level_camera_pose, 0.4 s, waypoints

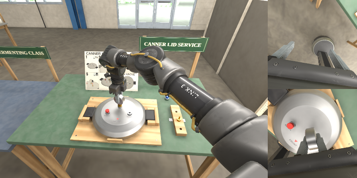R -87 524 575, 0 100 0, 43 0 90, 26. L -495 378 106, 0 100 0, 91 0 42, 110. Base. Head -25 38. Camera 660, 0 62 79, 100 0 0
R478631394500600500543500590026 L376595276500600500591500542110 B500500500 E500500

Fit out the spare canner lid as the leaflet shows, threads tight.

R478631394500600500599500511000 L376595277
